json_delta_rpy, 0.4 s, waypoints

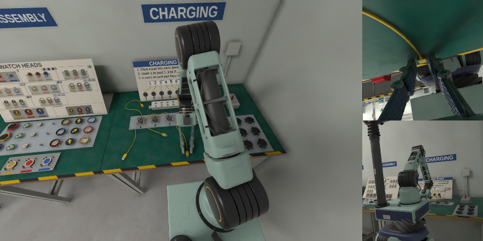R 285 64 23, -76 4 -64, -6 -100 0, 26. Base. Camera -6 127 650, 60 -7 -79, -11 -99 0

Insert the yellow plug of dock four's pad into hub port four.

{"arm": {"position": {"x": 0.4, "y": -0.1, "z": -2.4}, "rotation": {"roll": -0.1, "pitch": -0.4, "yaw": 0.0}, "grip": 0.00}, "base": {"forward": -0.1, "left": 0.1, "turn_left": 0.0}}
